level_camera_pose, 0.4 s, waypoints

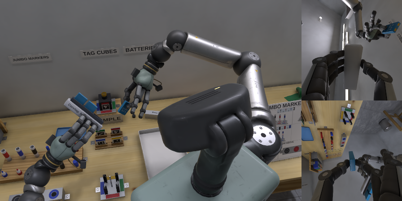R -83 671 655, -54 64 -54, 51 -26 -82, 6, tips 0 -12 144, 23 78 145, 0 12 146, -23 83 143. L -196 598 504, 67 -51 54, -23 55 80, 33, tips 0 27 145, 23 -24 146, 0 -24 146, -23 -24 146. Base. Camera 1071, 1 71 71, 100 -1 0
R479668414446564446551474418006t500500500i500500500m500500500r500500500 L451650376567449554477555580033t500500500i500500500m500500500r500500500 B500500500

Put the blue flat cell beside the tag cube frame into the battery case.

R488652410439551439538452421000t500522488m500466479 L464652386567449555477555580018t500465484i500520493m500519493r500517495
